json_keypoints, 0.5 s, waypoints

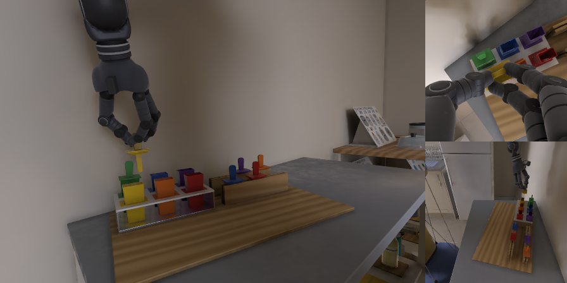R 811 273 219, 40 -16 -90, -48 -88 -6, 0, tips 0 -14 175, 15 19 178, -15 -1 173. Camera 246 342 256, 89 -43 -11, -44 -90 -5
{"arm": {"points": [762.7, 291.9, 326.7, 815.9, 281.8, 219.1, 806.1, 263.8, 218.0], "thumb": [0.0, -14.1, 175.1], "index": [15.2, 19.2, 178.5], "middle": [-15.2, -1.4, 173.0]}}

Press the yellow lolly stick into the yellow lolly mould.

{"arm": {"points": [757.2, 313.0, 312.5, 810.9, 303.0, 205.2, 801.4, 285.5, 204.0], "thumb": [0.0, 0.9, 168.6], "index": [15.2, -3.3, 169.0], "middle": [-15.2, -4.9, 171.1]}}
